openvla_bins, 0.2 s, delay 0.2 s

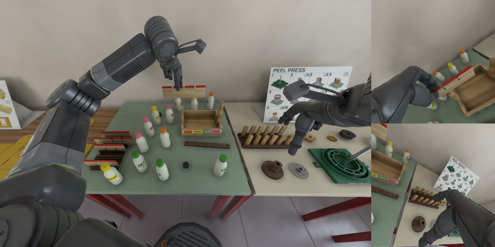R 293 31 354, 2 72 69, 35 -65 67, 96, tips 15 -12 123, 24 105 124, 6 106 125, -10 40 66, -21 39 59. L -32 -156 527, 6 69 72, -3 72 -69, 0, tips 15 -39 124, 23 -55 125, 6 -54 125, -10 -42 58, -21 -41 52. Base. Camera 514, -2 -72 -69

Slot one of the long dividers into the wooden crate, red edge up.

128 128 128 128 128 128 255 128 128 128 128 128 128 128 128 128 128 128 128 128 128 128 152 133 149 129 129 129 1 128 128 128 128 128 128 128 128 128 128 128 128 128 128 128 128 128 128
